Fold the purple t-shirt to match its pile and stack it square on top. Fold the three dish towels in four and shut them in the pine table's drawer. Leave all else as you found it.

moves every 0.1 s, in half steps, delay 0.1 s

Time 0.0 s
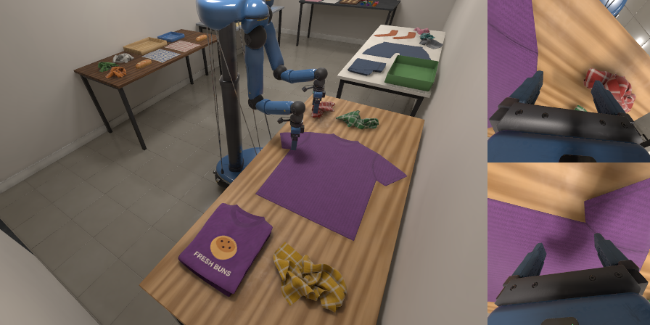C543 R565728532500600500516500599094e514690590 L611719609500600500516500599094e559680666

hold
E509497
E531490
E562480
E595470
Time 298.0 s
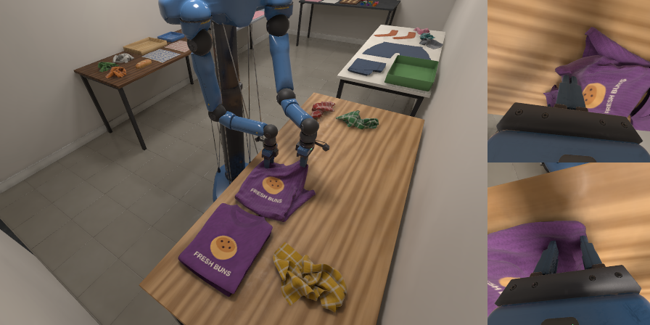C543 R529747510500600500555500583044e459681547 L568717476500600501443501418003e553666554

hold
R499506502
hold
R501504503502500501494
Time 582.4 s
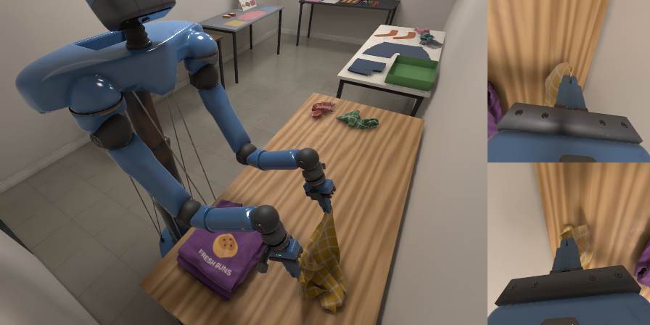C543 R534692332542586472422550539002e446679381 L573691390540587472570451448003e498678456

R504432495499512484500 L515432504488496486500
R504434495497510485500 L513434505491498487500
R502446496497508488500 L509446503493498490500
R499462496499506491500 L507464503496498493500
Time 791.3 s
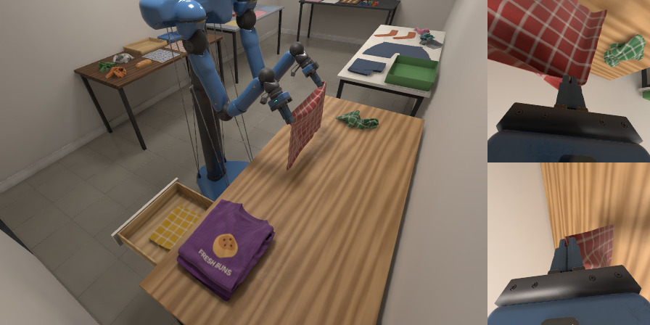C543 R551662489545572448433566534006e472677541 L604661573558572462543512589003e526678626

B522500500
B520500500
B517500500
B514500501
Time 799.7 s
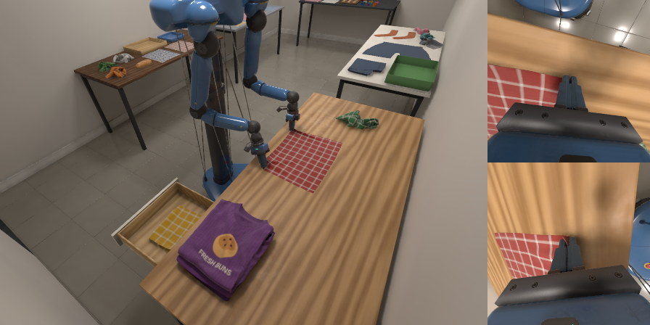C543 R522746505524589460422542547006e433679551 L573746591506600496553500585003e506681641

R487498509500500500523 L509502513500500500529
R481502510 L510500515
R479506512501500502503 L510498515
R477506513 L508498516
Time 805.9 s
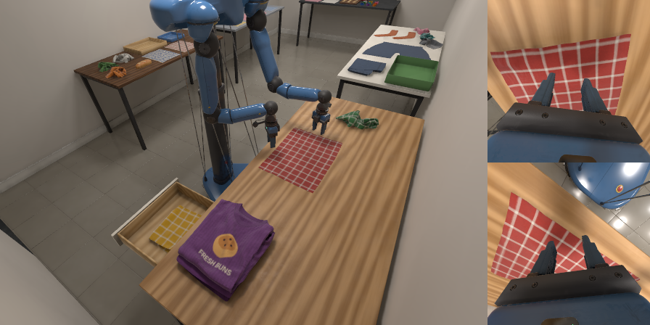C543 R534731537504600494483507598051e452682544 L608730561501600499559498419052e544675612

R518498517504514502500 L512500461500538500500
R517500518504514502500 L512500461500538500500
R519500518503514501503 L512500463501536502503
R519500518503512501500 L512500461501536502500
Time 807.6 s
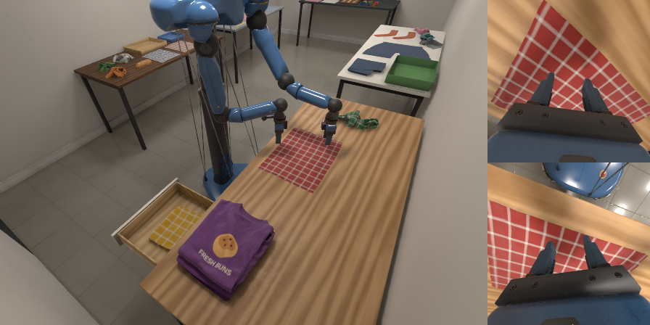C543 R544731546500600500509500600054e466682545 L615731539500600500491500400055e558662595

B505536452
L505502506 B507544442
B508549435
B509551431
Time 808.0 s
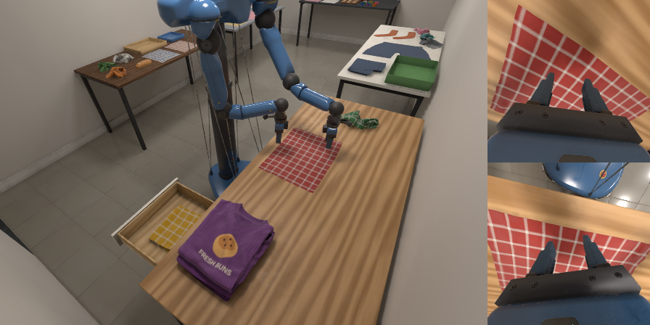C543 R546731547500600500523500597054e468682557 L615731530500600500477500403055e567662593

B509550430
B509548433
B508544439
B506537448
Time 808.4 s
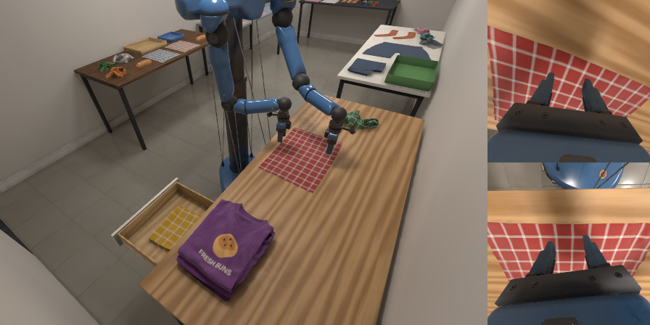C543 R551731549499600500543500590054e476682574 L614731517500600500457500410055e580662589

B504528460
B502519474
B501508488
hold
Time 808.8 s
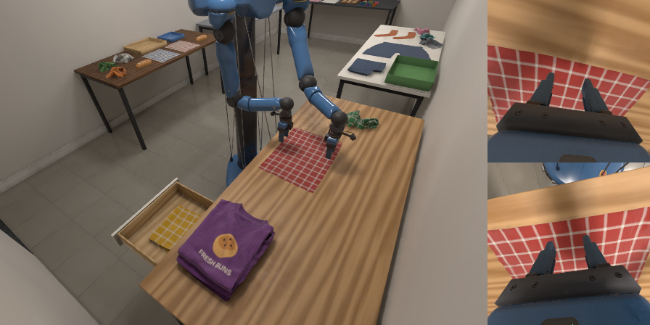C543 R553731549499600500554500584054e482682584 L612731509500600500446500416055e587662585

hold
hold
hold
hold
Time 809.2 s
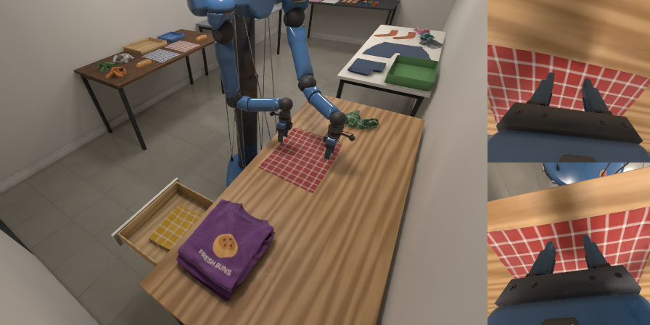C543 R552731548500600501555500584054e482682584 L611731508500600500445500416055e587662584

hold
hold
hold
hold
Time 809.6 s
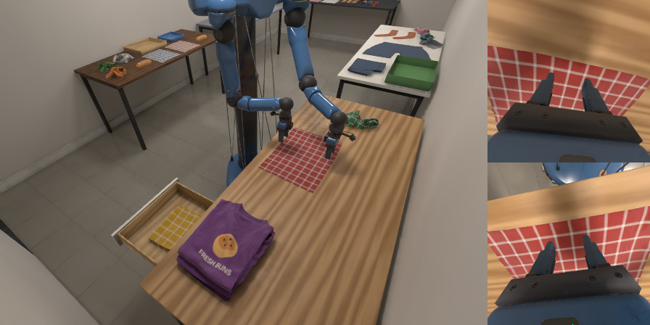C543 R553731548499600500555500584054e482682584 L612731509500600500445500416055e587662584

R497510501500502500500 L496510498500502500500
R498524504 L496524498
R500536504498504499500 L496534498500504500500
R499544502498506499500 L495542497500506500500
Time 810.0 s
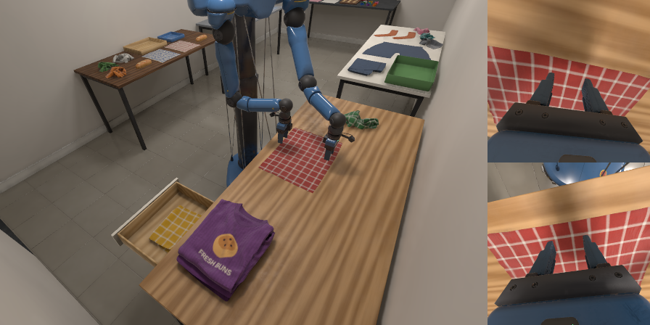C543 R552735549500600500556500583054e481682584 L611735508500600500444500417055e587661583

R497546501 L496546498
R498544499 L499546497
R500536500 L501536498
R502524501 L500522500
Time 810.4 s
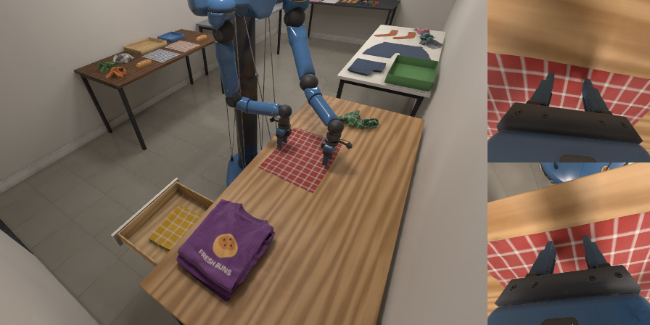C543 R552745549500600500558500582054e481682584 L610745508500600500442500418055e588658579

L500510500
R500502500
L499500502
hold
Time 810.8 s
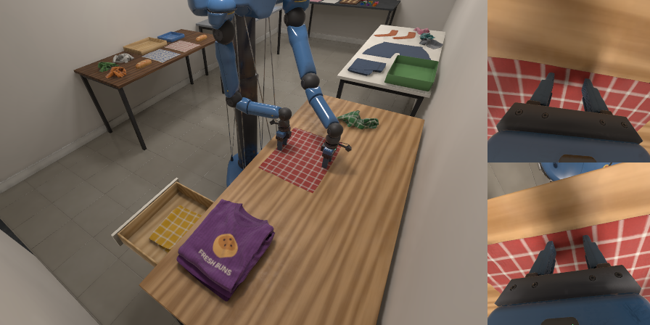C543 R552747549500600500558500582054e481682584 L610747508500600500443500418055e588657578

hold
hold
hold
R499502502 L500504500
L500506500
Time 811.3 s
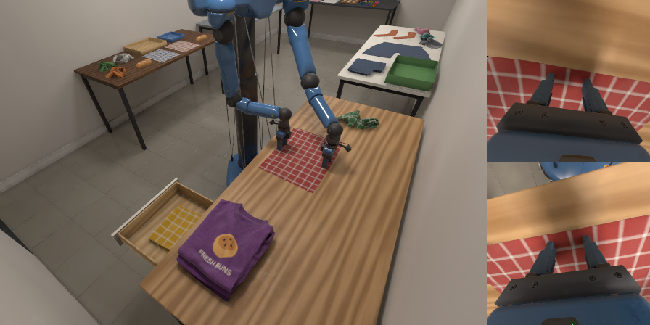C543 R552747549500600500558500582054e481682584 L610747508500600500443500418055e588657578

R500502500 L500504500
R500502500 L500506500500500500497
R500502500 L500508500500500500509
R500502500500500500494 L500508500500500500490
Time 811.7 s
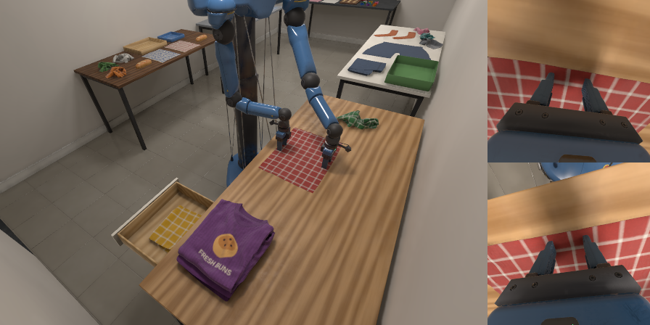C543 R552748549500600500558500582054e481682584 L610748508500600500443500418054e589655577

R501504498 L499506502502500501495
R501504498500500500492
hold
R501504498500500500500 L501508503500500500503
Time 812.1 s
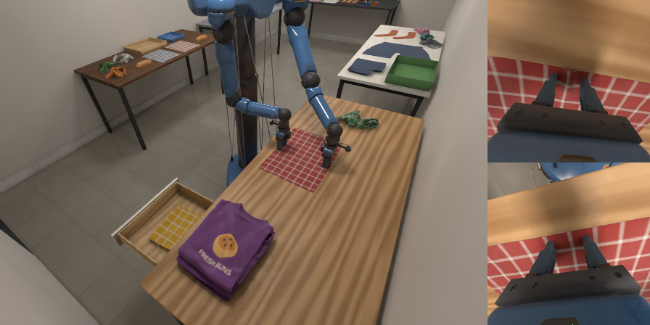C543 R552748549500600500558500582047e481682584 L610748508500600500443500418045e589655576

hold
R500504500500500500495 L501508503500500500496
hold
hold
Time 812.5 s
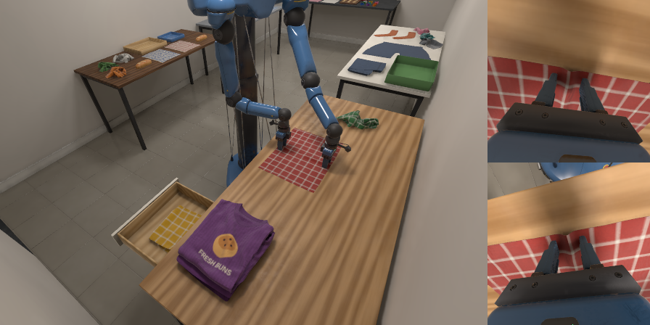C543 R552748549500600500558500582041e481682584 L610748508500600500443500418047e589655577

L501506503
L501506503502502501493
hold
R501504498500500500493 L499508502500500500494
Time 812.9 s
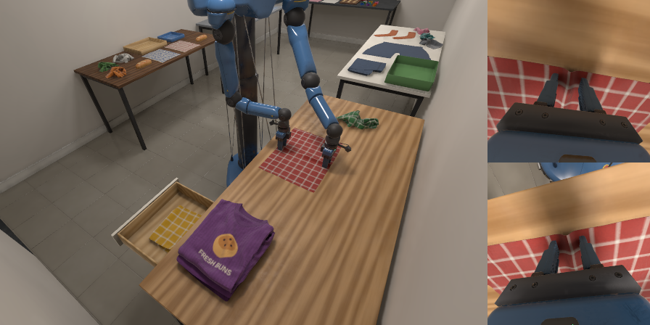C543 R552748549500600500558500582041e481682584 L610748508500600500442500418041e589655576

hold
L500506504
R501504498500500500504
hold
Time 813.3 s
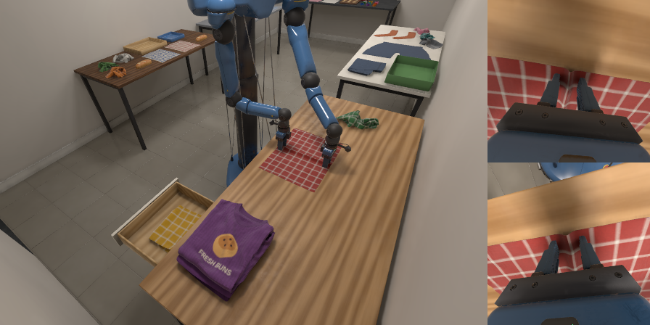C543 R552748549500600500558500582039e481682584 L610748508501600499442500418035e588656577

hold
R500504500500500500494 L499508502502500501493
hold
hold
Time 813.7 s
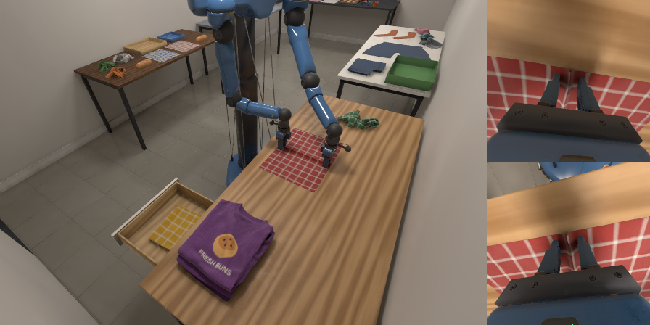C543 R552748549500600500558500582035e481682584 L610748508501600500442500418035e589655576

L500506504
hold
hold
R500506500500500500494 L500508504502500501495
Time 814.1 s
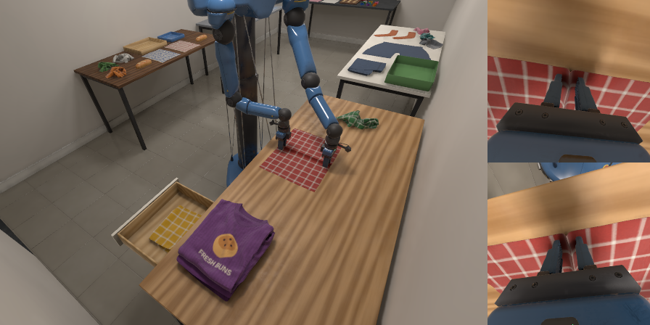C543 R552748549500600500558500582028e481682584 L610748508501600500442500418028e588655577

hold
R498504499 L501506503
hold
R500504500500500500494 L499506502500500500493
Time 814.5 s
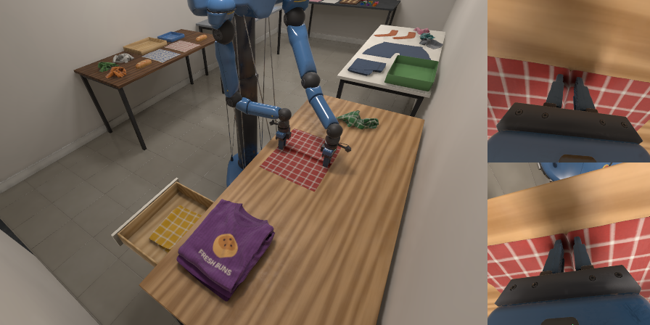C543 R552748549500600500558500582023e481682584 L610748508500600500442500419023e589655576

hold
L500506504
R500506500
R500506500500500500494 L500508504502500501494
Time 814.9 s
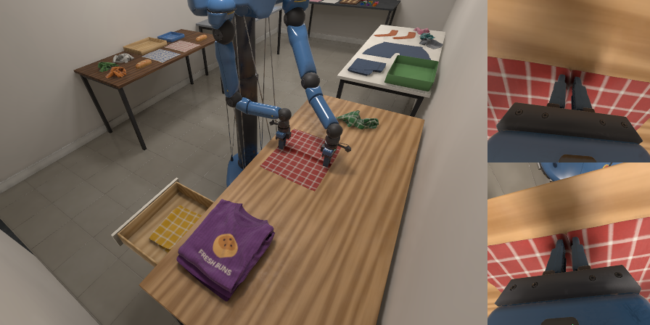C543 R552748549500600500558500582017e481682584 L610748508501600499442500419017e588656577

R500504500
L499506502
hold
R498504499500500500496 L501508503502500501496
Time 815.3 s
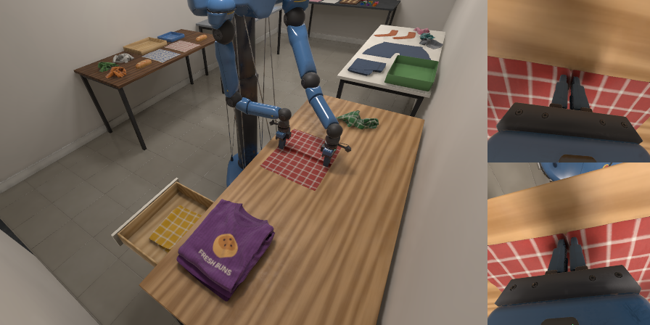C543 R552748549500600500558500582011e481682584 L610748508500600500442500419011e589655576

hold
L500506504
R500506500 L500506504500500500503
R500506500502500501495 L500508504500500500495
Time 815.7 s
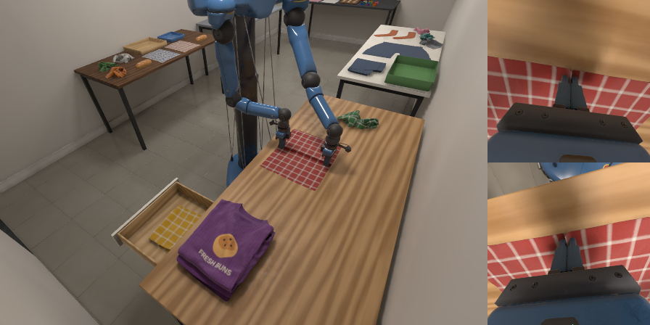C543 R552748549500600500557500582005e481682584 L610748508500600500442500419005e589655576

hold
R498504499
hold
hold
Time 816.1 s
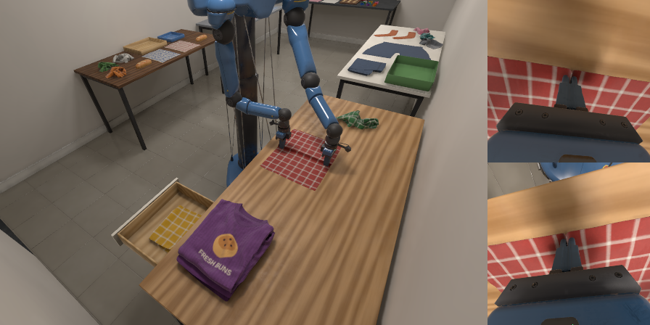C543 R552748549500600500557500582003e481682584 L610748508501600499442500419003e588656577

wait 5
L499506502
hold
hold
R499490497498500499500 L499490502502498501500
R497472494 L498472499
R496452491498498499500 L495452493500498500500
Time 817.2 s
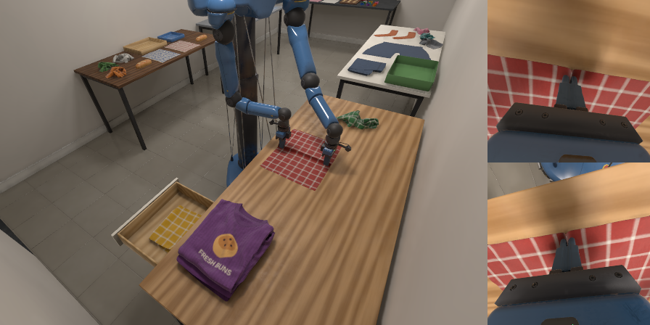C543 R552745548501600500557500582002e480682585 L610745507500600500443500418003e588657579

R492440489498496499500 L491442491502496501500
R489438487497496496500 L490438488502496501500
R489442483497498496500 L491440484499496502500
R489444478494498499500 L488444480496498503500
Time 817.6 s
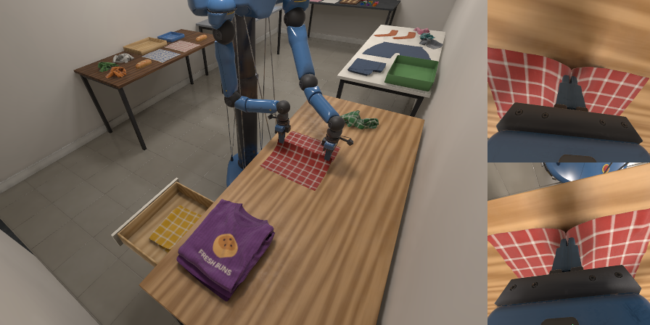C543 R550734546503600498555500583002e479682585 L608734505500600500445500417003e587659580

R486444475489500499500 L484446475492498502500
R479446471487500500500 L482446470490498502500
R477448467487500500500 L479448466492500502500
R474450464487500500500 L475448462489500503500
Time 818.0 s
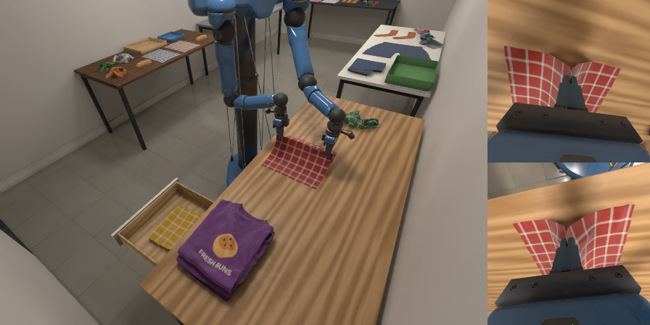C543 R546721540504599490555506583002e478682586 L605722499498600494446494416003e585659580

R473452461487500500500 L473450461489500503500
R472454458486500497500 L472454458490500502500
R472456458486500497500 L473454456489500503500
R472456458487502500500 L472456458489500503500
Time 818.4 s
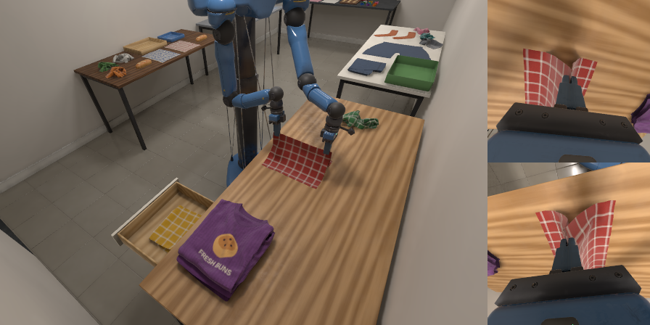C543 R539709530506598479555514582002e476682586 L598710489496599486446486417003e583655575

R472456458486502501500 L472458458487500502500
R471458457487500502500 L473460456486500501500
R469460456487500502500 L472458454486500501500
R468462454487502502500 L469462452487500502500
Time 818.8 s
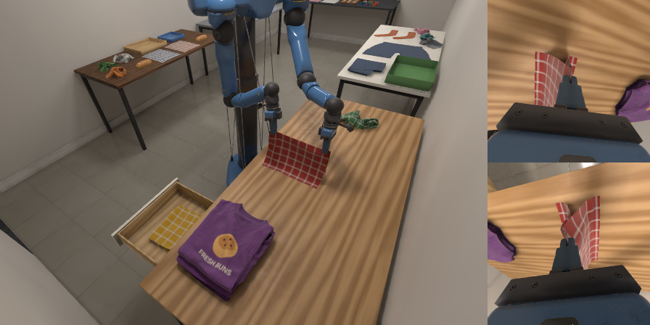C543 R533700520505595470556523580002e478682585 L592700479494597476446477419003e581652571

R467464451486502501500 L469464452487500502500
R467468451486500501500 L469466452487500500500
R467470451486500504500 L467470451487500500500
R466474448486502506500 L467474451485498503500
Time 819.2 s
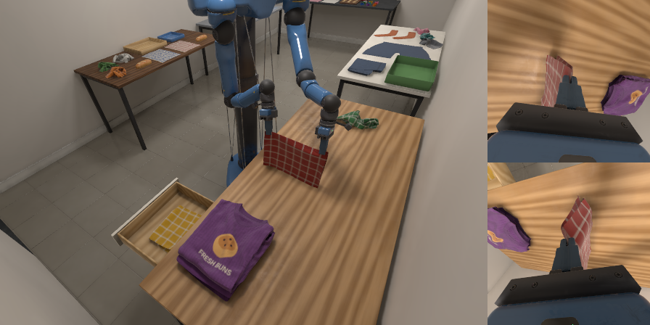C543 R526693510504592461556530577002e478682583 L585694469494595468446470421003e579648568

R467478451487502507500 L468478449484500505500
R473484461490502506500 L474484459486500501500
R481490472491502504500 L483490473490500502500
R490494485 L491496486495500502500
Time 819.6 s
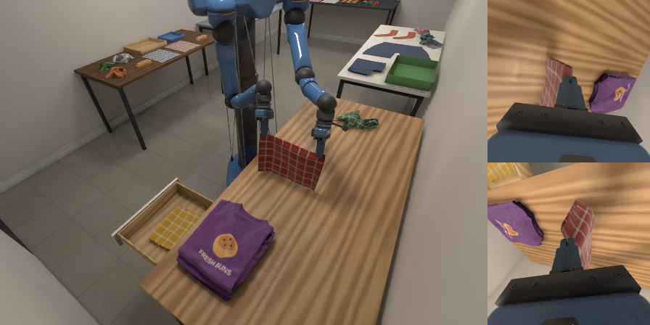C543 R520689500500589454555539574002e480682580 L579690460492591459447461424003e577643564

R497496496499500502500
hold
R501500503
hold
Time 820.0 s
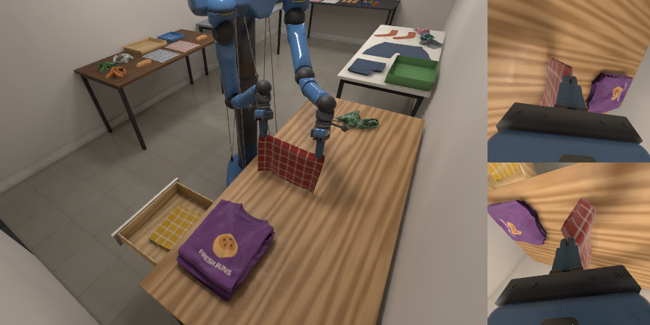C543 R519689499499588453555540573002e480682580 L578689459491590457448460425003e576642563

hold
hold
hold
hold
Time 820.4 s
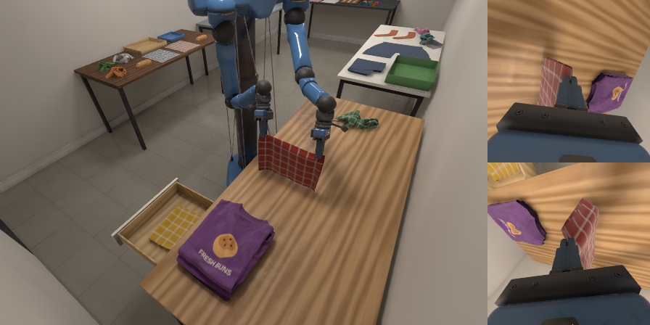C543 R519689499499588453555540573002e480682580 L578689459491590458447460425003e576642563

hold
hold
hold
hold
